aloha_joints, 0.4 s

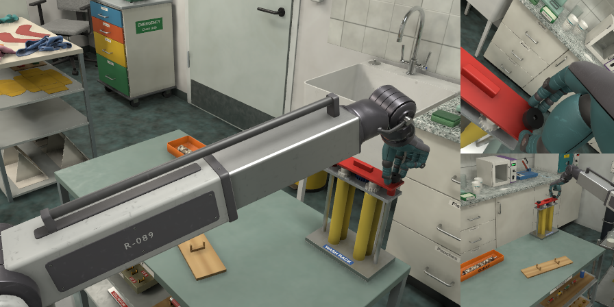R joints -2 101 235 11 -66 -19, 852 78 275, 1 0 -100, 94 33 0, 33, tips 15 23 122, 24 71 123, 6 72 123, -9 31 76, -18 32 69. Torso joints 687. Base. Camera 147 -568 818, 37 79 -49, 91 -41 2
[-0.038, 1.766, 0.235, 0.192, -1.144, -0.324, 0.36, 0.015, 0.023, 0.122, 0.024, 0.071, 0.123, 0.006, 0.072, 0.123, -0.009, 0.031, 0.076, -0.018, 0.032, 0.069, 0.687, 0.000, 0.000, 0.000]

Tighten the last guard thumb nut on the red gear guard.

[0.040, 1.750, 0.303, 0.591, -1.482, -1.150, 0.36, 0.015, 0.023, 0.122, 0.024, 0.072, 0.124, 0.006, 0.072, 0.123, -0.008, 0.031, 0.078, -0.018, 0.033, 0.071, 0.687, 0.000, 0.000, 0.000]
